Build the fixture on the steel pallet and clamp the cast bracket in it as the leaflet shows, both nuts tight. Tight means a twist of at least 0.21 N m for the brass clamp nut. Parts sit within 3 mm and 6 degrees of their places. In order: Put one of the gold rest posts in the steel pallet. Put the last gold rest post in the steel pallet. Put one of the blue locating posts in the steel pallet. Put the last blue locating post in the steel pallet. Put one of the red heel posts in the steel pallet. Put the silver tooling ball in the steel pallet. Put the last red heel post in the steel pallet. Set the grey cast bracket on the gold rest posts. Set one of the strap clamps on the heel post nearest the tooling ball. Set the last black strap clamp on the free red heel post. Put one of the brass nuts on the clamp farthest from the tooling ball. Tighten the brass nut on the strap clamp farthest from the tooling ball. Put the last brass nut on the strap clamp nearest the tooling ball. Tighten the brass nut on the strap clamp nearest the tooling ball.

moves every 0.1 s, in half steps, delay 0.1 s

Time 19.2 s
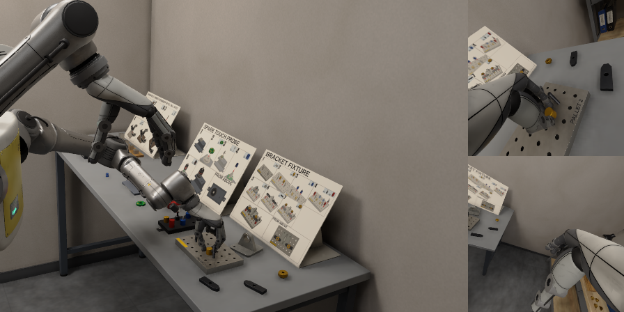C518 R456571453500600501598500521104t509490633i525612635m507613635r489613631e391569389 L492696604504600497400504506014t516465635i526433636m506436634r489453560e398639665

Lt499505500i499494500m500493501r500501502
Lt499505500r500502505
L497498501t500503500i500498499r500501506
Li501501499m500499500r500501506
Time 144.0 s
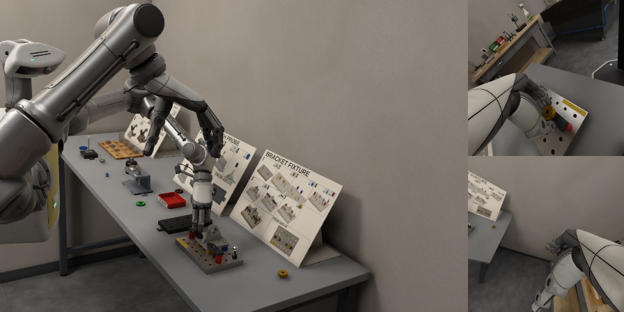C518 R477570467500600501597500522104t509490633i525612635m507613635r489613631e413569402 L480686623500600501474499597032t515474634i525426636m507426636r489456571e414588686

hold
hold
hold
hold
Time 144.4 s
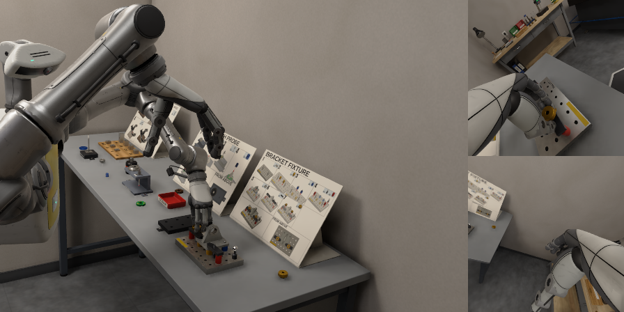C518 R477571467500600501598500522104t509490633i525612635m507613635r489613631e413569402 L480686622500600500462500592032t515474634i525426636m507426636r489456571e413586687

hold
hold
L497498498
hold
hold
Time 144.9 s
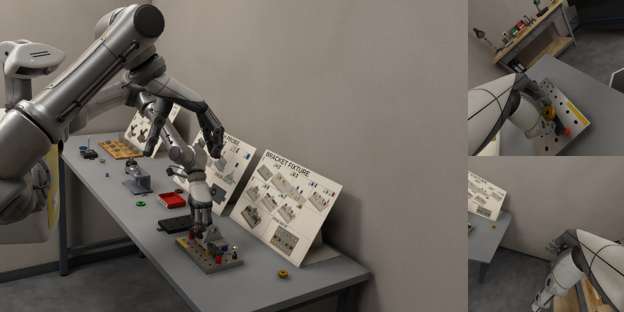C518 R477571467500600501597500522104t509490633i525612635m507613635r489613631e413569402 L480686622500600500462500593032t515474634i525426636m507426636r489456571e413586687

hold
L497500501t501497500i500504500m500504500
Lt501495500i500506500m500506500
L497500501500502500500i500506500m500506500
L499498502500504500500t501496500i500506499m500501499
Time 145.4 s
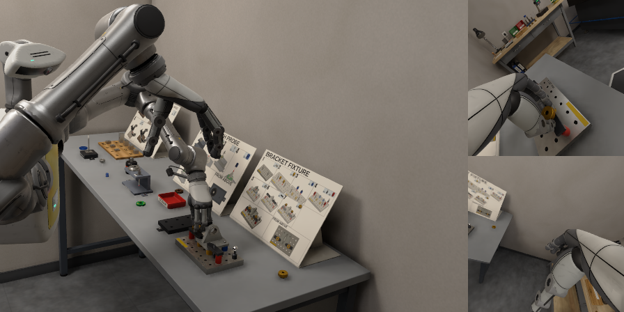C518 R477571467500600501597500522104t509490633i525612635m507613635r489613631e413569402 L480686622500600500462500593025t515471634i525430636m507429636r489456571e413586687

L499498502500512500500t500497499i500502499m500503498
L499500502500528500500t501490497i499505498m499506497r500500498
L499500502500562500500t501485496i499508498m499509497r500500497
L497498501500594500500t501484496i499509498m499509497r500500497e548554477
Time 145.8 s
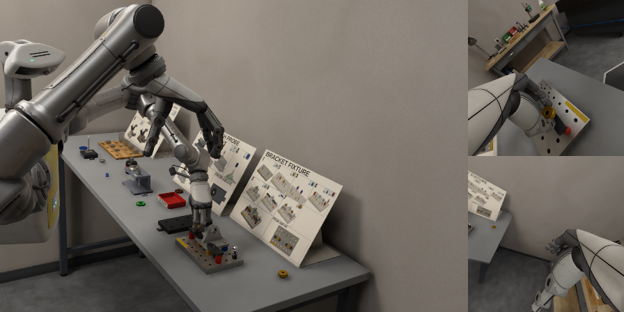C518 R477571467500600501598500522104t509490633i525612635m507613635r489613631e413569402 L480686622500600500476500597023t515469634i526431635m507430635r489456570e414589687

L498498499499610502500t501485496m500509497r500500497
L498498499499614502500t501485496r500500497e579542447
L498498499501614503500t501485495r500500497
L498498499502614501500t501485495i498508497r500499497e577522431
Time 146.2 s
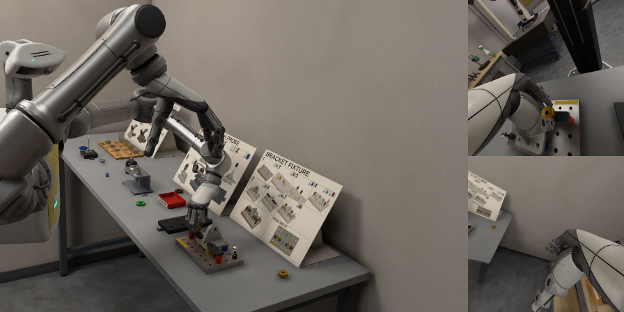C518 R477571467500600501597500522104t509490633i525612635m507613635r489613631e413569402 L480686622500600499559501580022t515469634i526432636m507431635r489456566e429600678

L496498500502614501500t501485495r500499497e574512432
L497498501502614501500t501484495r500499497
L498498499503614499500t501483495i499507498m500507497r500499497e551502439
L498498499503614499500t501483495
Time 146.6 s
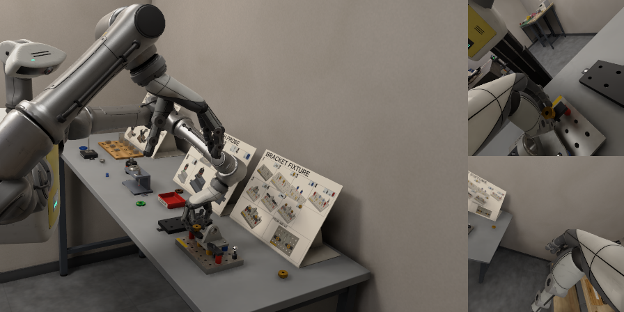C518 R477571467500600501597500522104t509490633i525612635m507613635r489613631e413569402 L480686622500600499599500512022t515470634i525432635m507431635r489455562e440602666

L497498498503614499500t501483496r500499498e533498459
L496498500503612499500t501484496r500499499
L496498500503596499500t501484496e513490482
L496498500503574499500t501483495e513480482
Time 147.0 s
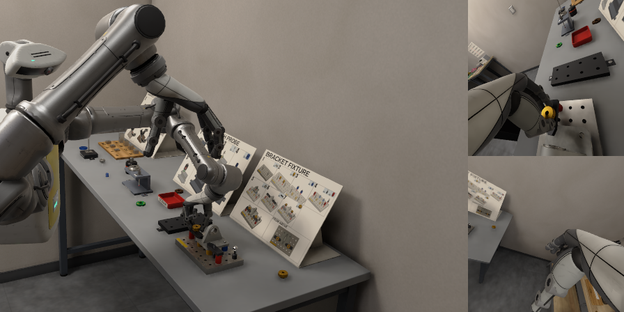C518 R477571467500600501597500522104t509490633i525612635m507613635r489613631e413569402 L480686622500600499584500446022t515470634i526432635m507432635r489454560e444602661

L496498500503544499500t501483495
Lt501483496
Lt501484496m500507498
L496498500500500500500t501484496
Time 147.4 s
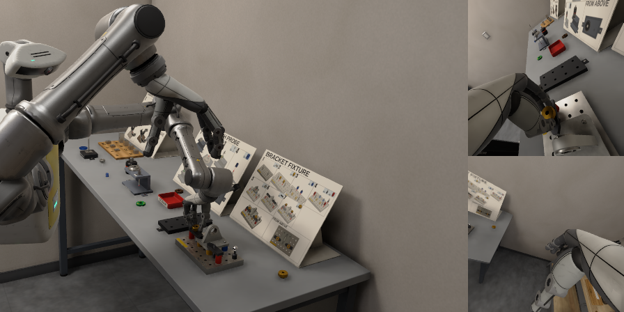C518 R477571467500600501598500522104t509490633i525612635m507613635r489613631e413569402 L481686622500600500567500426022t515469634i526432635m507431635r489454560e445599660

Lt500488496i499506498m500505498
Lt500496499i500502499m500502499
L495498501500498500500t500501500i499500500m500500499
L495498501500490500500i500499500
L496498502501474498500t500501500m500499500
L497498501501440498500i500499500e501504498
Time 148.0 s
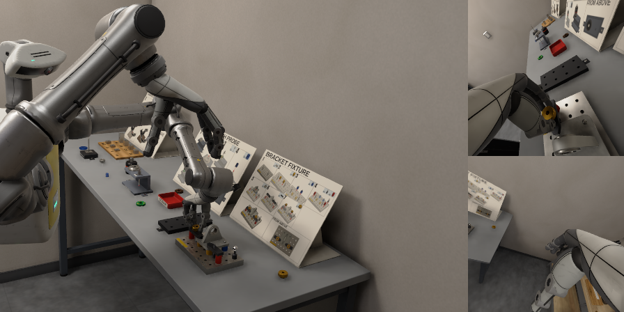C518 R477571467500600501597500522104t509490633i525612635m507613635r489613631e413569402 L480686622499600500571501429025t515472634i526430635m507431635r489454560e445599660

L499498502500408500500t500502500i500497500m500496500
L498498503498390499500t500502500
L498500503498386499500t500502500e479506529
L498498503498386499500t500501500i500498500m500498500r500501503
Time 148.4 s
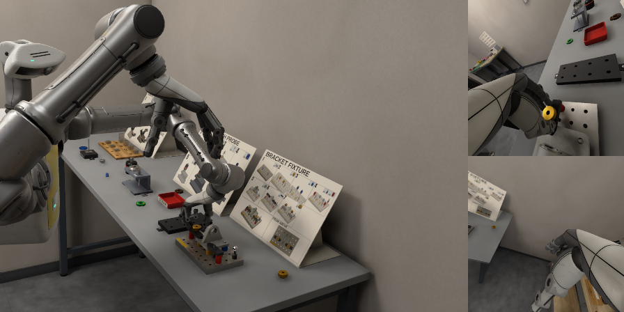C518 R477571467500600501597500522104t509490633i525612635m507613635r489613631e413569402 L480686622500600501599500487030t515474634i526427635m507427635r489454560e442600663

L498498503497386501500t500499500r500501506e462498545
L496498502497386501500t500499500r500503507
L499498502498384499500r500502507
L498498503498384499500e432484562
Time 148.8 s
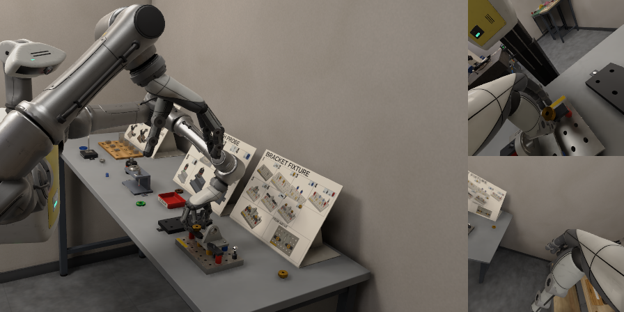C518 R477571467500600501597500522104t509490633i525612635m507613635r489613631e413569402 L480686622499600501577500563032t515473634i526426635m507425635r489456567e432600674

L498498503498386499500
L496496502498386499500r500500501e425468554
L496498502499388497500r500500501e431458543
L496498502498402496500r500500501e448444526
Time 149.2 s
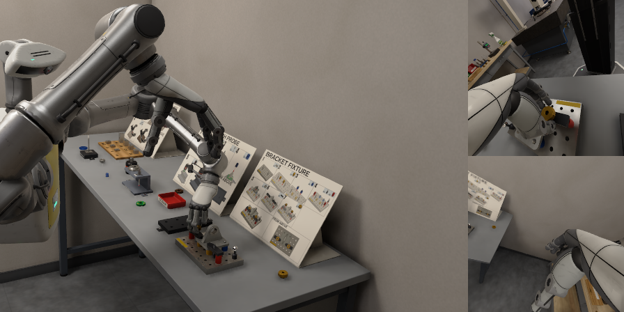C518 R477571467500600501597500522104t509490633i525612635m507613635r489613631e413569402 L480686622499600501507499600032t515473634i526426635m507425635r489457570e418592685

L497496501498424496500
L497496498498456496500
hold
hold
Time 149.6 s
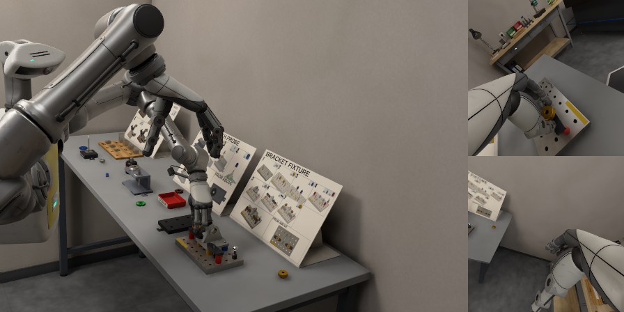C518 R477571467500600501598500522104t509490633i525612635m507613635r489613631e413569402 L480686622499600500463499593032t515473634i526426635m507425635r489457571e415584685

hold
L499498502t500499500i500502500m500501500
L499496502t501496500i500505500m500504500
L499496502500502500500i500505500
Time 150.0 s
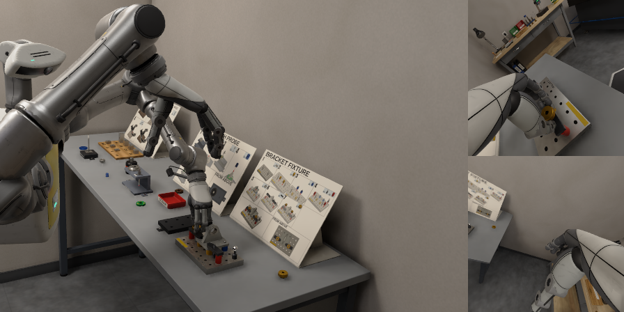C518 R477571467500600501597500522104t509490633i525612635m507613635r489613631e413569402 L480686622500600500462500592030t515473634i526427635m507426635r489457571e414584686

L497498501500504500500t501496500i500505500m500504500
L497500501500514500500t501496500i499500499m500505500
L496500502500528500500t500499500i499502499m499500500
L498500503500560500500t500494499i499505499m499502499r500500499e525548493
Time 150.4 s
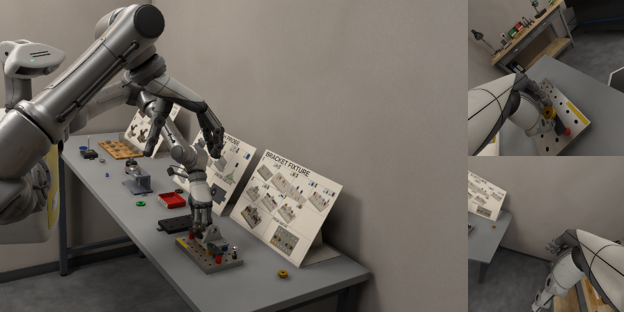C518 R477571467500600501597500522104t509490633i525612635m507613635r489613631e413569402 L480686622500600500466500594024t515470634i526429636m507429635r489457571e414585686

L497500501500592500500t501489497i499508499m500505498r500500497
L498500499499610502500t501489497i499509498m500506498
L498500499499614502500t501487496r500500497e577544447
L497500501501614503500t501486495i499509497m500506497r500500497
